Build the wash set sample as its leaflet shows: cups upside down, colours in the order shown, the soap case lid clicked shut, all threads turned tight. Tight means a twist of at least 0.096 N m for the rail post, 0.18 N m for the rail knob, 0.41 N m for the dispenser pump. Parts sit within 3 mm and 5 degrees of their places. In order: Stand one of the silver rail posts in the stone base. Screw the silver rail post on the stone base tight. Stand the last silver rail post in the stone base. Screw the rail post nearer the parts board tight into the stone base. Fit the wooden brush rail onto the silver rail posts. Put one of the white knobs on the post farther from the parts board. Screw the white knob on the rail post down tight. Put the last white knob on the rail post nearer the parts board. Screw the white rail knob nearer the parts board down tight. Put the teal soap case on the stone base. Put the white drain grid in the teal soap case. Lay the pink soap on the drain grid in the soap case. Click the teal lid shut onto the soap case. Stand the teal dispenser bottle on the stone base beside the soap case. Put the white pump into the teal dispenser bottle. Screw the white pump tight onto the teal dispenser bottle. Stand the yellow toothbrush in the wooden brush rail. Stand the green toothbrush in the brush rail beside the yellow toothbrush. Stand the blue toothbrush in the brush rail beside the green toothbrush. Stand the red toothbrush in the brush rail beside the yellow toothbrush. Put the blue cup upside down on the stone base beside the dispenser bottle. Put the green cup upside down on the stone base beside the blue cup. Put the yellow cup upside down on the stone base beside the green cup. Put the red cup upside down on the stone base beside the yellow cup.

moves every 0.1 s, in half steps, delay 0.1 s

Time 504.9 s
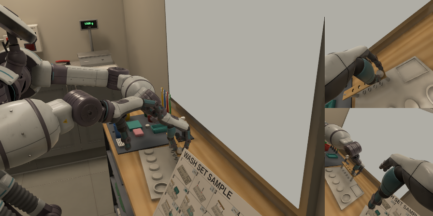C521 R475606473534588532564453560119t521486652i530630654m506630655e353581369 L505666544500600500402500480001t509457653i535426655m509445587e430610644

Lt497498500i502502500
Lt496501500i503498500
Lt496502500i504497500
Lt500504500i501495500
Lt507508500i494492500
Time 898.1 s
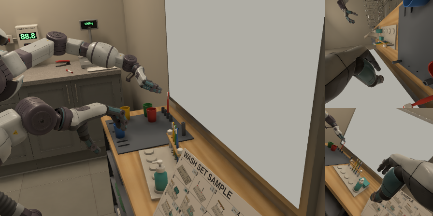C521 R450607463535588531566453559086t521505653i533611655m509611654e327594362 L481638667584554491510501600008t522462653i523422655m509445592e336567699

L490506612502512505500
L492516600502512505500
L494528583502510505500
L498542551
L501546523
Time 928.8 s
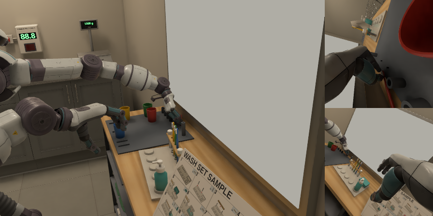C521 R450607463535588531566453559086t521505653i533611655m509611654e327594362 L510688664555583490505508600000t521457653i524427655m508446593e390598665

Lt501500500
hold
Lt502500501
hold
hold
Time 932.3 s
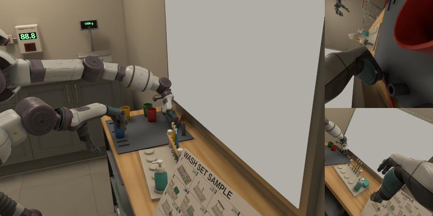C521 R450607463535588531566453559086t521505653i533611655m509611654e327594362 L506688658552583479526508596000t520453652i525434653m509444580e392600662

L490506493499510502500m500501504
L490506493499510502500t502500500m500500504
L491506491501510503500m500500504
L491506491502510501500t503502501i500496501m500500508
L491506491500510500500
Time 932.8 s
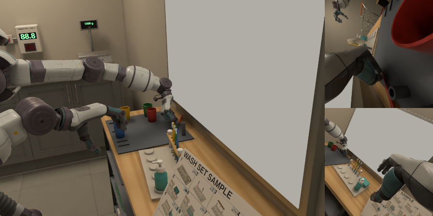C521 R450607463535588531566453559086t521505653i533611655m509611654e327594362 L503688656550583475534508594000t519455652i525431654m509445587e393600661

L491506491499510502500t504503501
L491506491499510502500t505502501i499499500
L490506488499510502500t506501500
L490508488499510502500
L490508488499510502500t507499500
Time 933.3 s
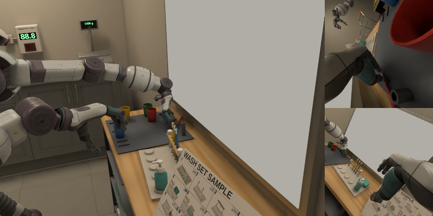C521 R450607463535588531566453559086t521505653i533611655m509611654e327594362 L501688654548582470543508590002t519459653i524427655m509445592e394601660

L490506488501510503500t507498500
L489506487501510503500
L489508487499510502500t507497500
L490508490499510502500
L490508490499508502500
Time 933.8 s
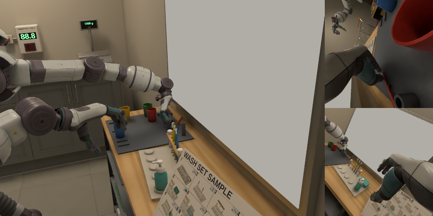C521 R450607463535588531566453559086t521505653i533611655m509611654e327594362 L498688651545583466550508586001t521458653i524427655m509445592e395600659

L491508491499508502500t506498500
L492508494499506502500
hold
hold
hold
L496486498
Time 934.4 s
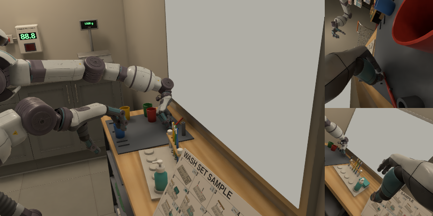C521 R450607463535588531566453559086t521505653i533611655m509611654e327594362 L496687649543583464554508584000t522457653i524427655m509445592e395600659

L490472497
L486466497500500500500t501499500
L484470496t496501500
L490480497t495501500
hold
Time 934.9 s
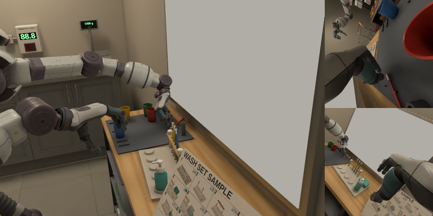C521 R450607463535588531566453559086t521505653i533611655m509611654e327594362 L494681649543583464554508584000t525456653i524427655m509445592e390593666

hold
hold
Li500499500
Lt499506502i499491502
Lt499523503i498476503
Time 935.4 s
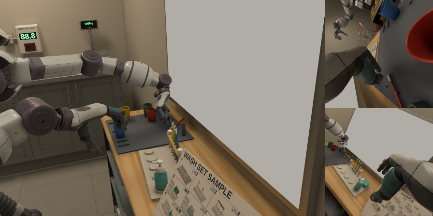C521 R450607463535588531566453559086t521505653i533611655m509611654e327594362 L493681648543583464554508583000t522456653i524427655m509445592e390592666

L500500500t500537502i498457500
Lt501548497i499457497
Lt501536496i500471496
Li500486496
Lt500507498
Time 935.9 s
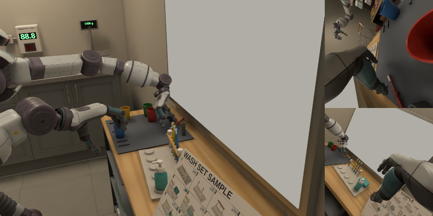C521 R450607463535588531566453559086t521505653i533611655m509611654e327594362 L493680648543583464554508583075t522507654i522376655m509445592e390592666

Li500496499
hold
hold
hold
hold
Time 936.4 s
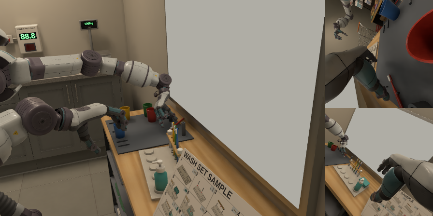C521 R450607463535588531566453559086t521505653i533611655m509611654e327594362 L493680648543583464554508583084t522513652i522372653m509445592e390592666

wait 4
L500498500499494497500t500493502i500502501
L500494500496488495500t500489501i500506501
L497490501493480492500t500487501i500509501
L497488501490472490500t500489500i500509500
L497486501488468489500t500490500i500509500
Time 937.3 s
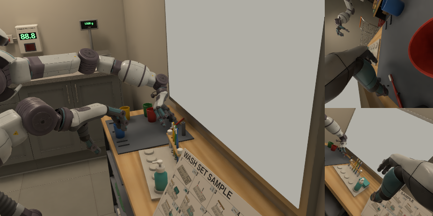C521 R450607463535588531566453559086t521505653i533611655m509611654e327594362 L494679648550580466545509589068t522501653i522380655m509445592e385590671

L498486499487466486500t499490500i499510500
L497486496487466486500t500490498i500510500e434496551
L496486498487466486500t501490492i500511496e437502546
L498486499487466486500t502489485i501510490e435508540
L498488499485466485500t502490482i502510485e436512536
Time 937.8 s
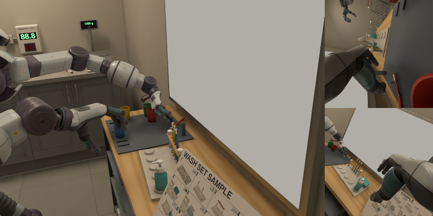C521 R450607463535588531566453559086t521505653i533611655m509611654e327594362 L494675648567570477516516597042t522484649i522398652m509445592e368589685

L497488496486466484500i502509485e439522533
L498488495487466486500t501494494i502509491
L500488496487464486500t500492498i502509496
L500486496488464484500t500490500
L498488495487466486500i501505500
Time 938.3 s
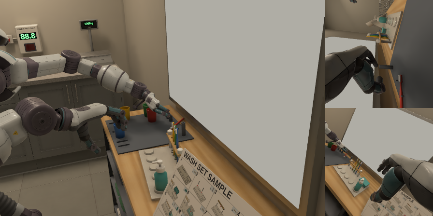C521 R450607463535588531566453559086t521505653i533611655m509611654e327594362 L495671647580560495487527595021t524471633i525414635m509445592e353594693

L499488497487466486500t500499500i500504500
L498492499490472490500t500501500
L498496499495478493500t501500500
L500494496495480493500t500501500
L500498496494480494500t500499499i500503499m500500499
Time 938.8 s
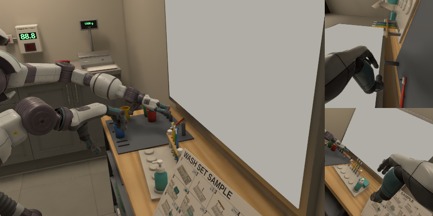C521 R450607463535588531566453559086t521505653i533611655m509611654e327594362 L495668646584553511465536587014t524467633i526418635m509445592e341610695

L499498497495478497500t500498500i500501500m500500501
L499496497494476499500t500498500i500501500m499500500
L499496497496476500500i500499501m500500501
L502496496495472504500t500499500
L503496495494466511500i500499500
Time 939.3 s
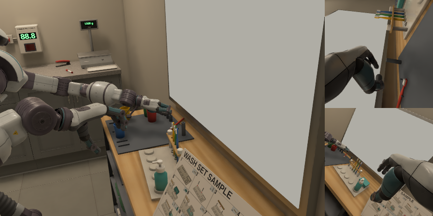C521 R450607463535588531566453559086t521505653i533611655m509611654e327594362 L495666646580554526448540576012t524465633i526420635m509446593e334630690

L501500494497468519500
L500500491498474526500
L502502492499482527500
L501506494501488528500
L501508498499490531500
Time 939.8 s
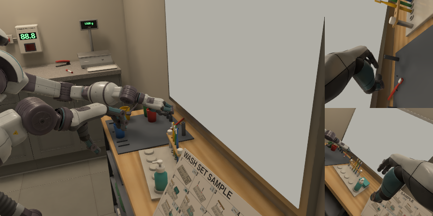C521 R450607463535588531566453559086t521505653i533611655m509611654e327594362 L495667645560569541426529560012t524465633i526419635m509445593e339638685

L504510502497492535500
L510516507493492535500
L512520516490492536500
L517526527486492535500
L525530538480490533500
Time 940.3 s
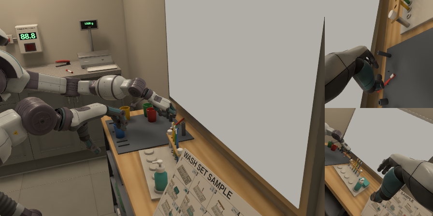C521 R450607463535588531566453559086t521505653i533611655m509611654e327594362 L496673648532585541416506553012t524465633i526419635m509445593e352631683

L526534545475490525500
L526532548474492518500
L520526543481494510500
L516518529488494505500
L508510515495496502500
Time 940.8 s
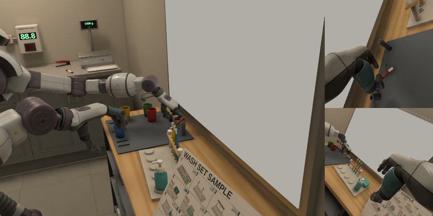C521 R450607463535588531566453559086t521505653i533611655m509611654e327594362 L502681659512596525411500546012t524465633i526419635m509445593e362629678

L503502504
L500500500500500500500
hold
hold
L503512499500504500500
L506524497500508500500t500498499i500502499m500500499
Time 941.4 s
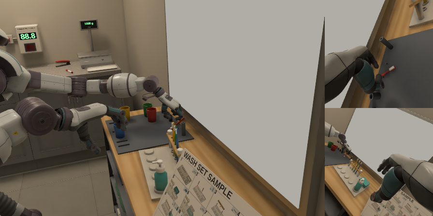C521 R450607463535588531566453559086t521505653i533611655m509611654e327594362 L502682660512597523411500546012t524465633i526419635m509446593e363629677

L506536497500508500500t500499500i500501500m499500500
L503540499501506498500
L500536500501504498500t500498499i500502499m500500498
L500524500500502500500t500496499i501504499m500501496
L501510498i501504499
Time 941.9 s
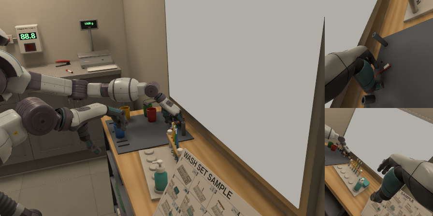C521 R450607463535588531566453559086t521505653i533611655m509611654e327594362 L503691660513596523414500551009t525463632i526421634m508446592e364633675

L501504498t500502501i500499501m500500502
Lt499502501
hold
hold
L499502502
L499506502
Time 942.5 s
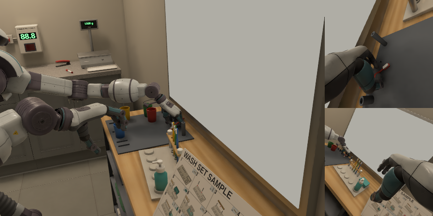C521 R450607463535588531566453559086t521505653i533611655m509611654e327594362 L504692660513597522414500551009t524463633i526421635m508446593e364633674

L500508500
L500510500
L500510500e499498502
L500500500
hold
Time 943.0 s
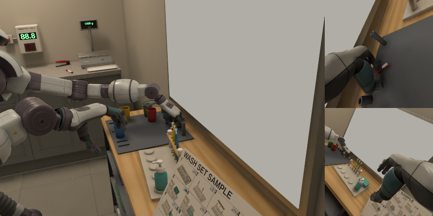C521 R450607463535588531566453559086t521505653i533611655m509611654e327594362 L504693660513597522414500551009t524463633i526421634m508446593e364633674

Li499499501
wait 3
Lt501498500i500501501
Lt500495500i500505500
hold
Lt500497500i501505500
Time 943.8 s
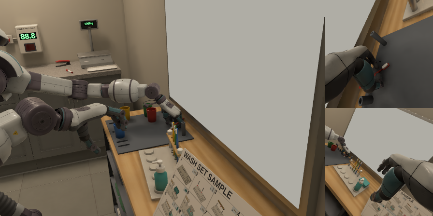C521 R450607463535588531566453559086t521505653i533611655m509611654e327594362 L504693660513597522414500551005t524460633i526424635m508446593e364633674

Lt500498500i500505500
Lt500498500i500504500
Lt500497500i500505500
Lt500496500i500504500
Lt500496500i500504500
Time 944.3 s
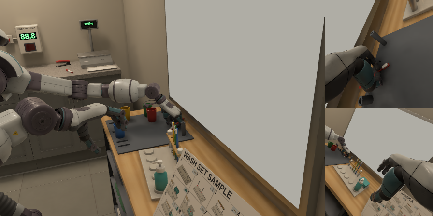C521 R450607463535588531566453559086t521505653i533611655m509611654e327594362 L504693660513597522414500551000t524456633i527431635m508446593e364633674

Lt500500499i500501500
Lt501498498i500502499m500500498
Lt501497498m500501496
Lt501496498i501503498
Lm500500496
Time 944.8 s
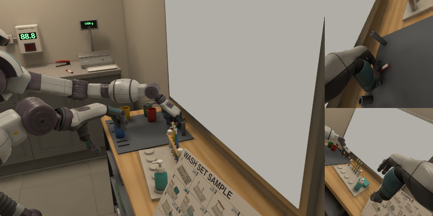C521 R450607463535588531566453559086t521505653i533611655m509611654e327594362 L504693660513597522414500551000t524456633i527431635m509446590e365633674

Lt501497499i501503499m500500496
Lt501498499i500502499m500500496
L500502500m500499497
Lm500499499
Li500502500
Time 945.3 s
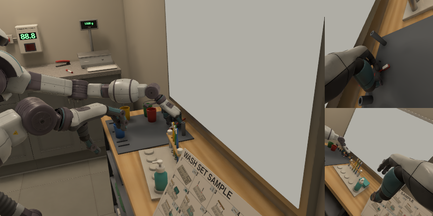C521 R450607463535588531566453559086t521505653i533611655m509611654e327594362 L503693660513597522414500551000t524456633i527432635m509446584e364633674

hold
hold
Lt500496499m500500501
Lt501494498i501504498m500500499
L500496500t501492497i501506497m500500497
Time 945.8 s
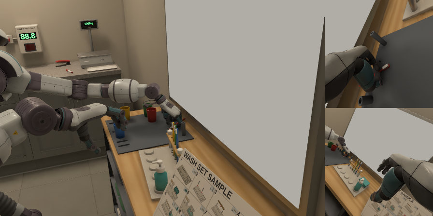C521 R450607463535588531566453559086t521505653i533611655m509611654e327594362 L503693660513597522414500551000t524456633i527432635m509445585e364633674

L499488497t501491496i501507496m500500496
L494482490t501492497i501506497
L489480478t501495498i501504498m500499497
L482482466t502496498i501503498
L476482456m500499499
